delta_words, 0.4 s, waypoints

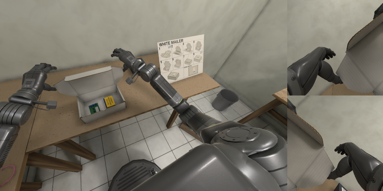R -137 350 536, -58 61 54, -49 -79 36, 86, tips 12 -4 124, 21 96 126, 4 97 125, -13 98 122, -28 97 106. L -423 349 386, -12 62 78, 2 78 -62, 85, tips 11 4 124, 21 -96 125, 4 -97 125, -13 -98 122, -28 -97 106. Base. Head -27 46. Camera 1339, 3 77 64, 100 -3 0

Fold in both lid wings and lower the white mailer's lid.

R down 5 near 36 tipaway 0 close 1t505501500i500499500m500500500r500500500l500500500 L right 30 down 5 near 20 tipaway 0 close 1t507499500i500500500m500499500r500501500l500501500 B501500500 E504500
